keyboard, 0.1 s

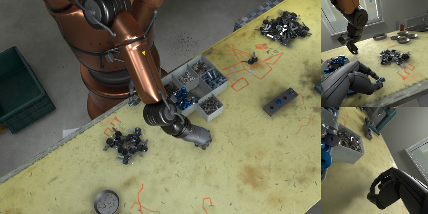R 70 902 356, 3 100 0, 97 -3 -22, 0, tips 14 32 90, 16 45 92, 6 37 61, -9 34 54. L -141 879 498, -40 82 -40, -70 0 71, 1, tips 13 -30 104, 13 -50 106, 6 -37 56, -8 -35 50. Camera 913, -5 88 47, 100 6 0

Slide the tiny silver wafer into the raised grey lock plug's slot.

R> a8 r21 s5 i1 e3 l2 L> d3 r13 w2 e1 x1
